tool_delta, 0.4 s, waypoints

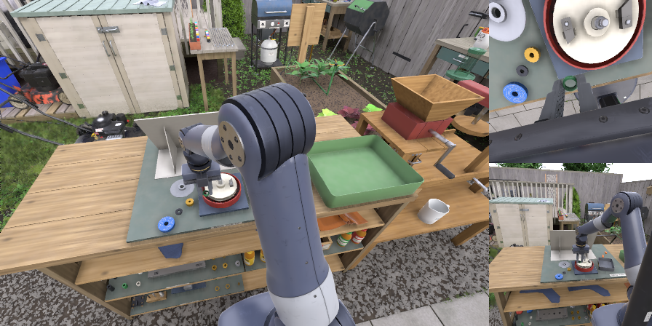R -130 570 448, 0 100 0, 98 0 21, 21. Base. Camera 690, 0 70 72, 100 0 0

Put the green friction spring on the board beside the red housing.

R454459561500500500479 B500500500
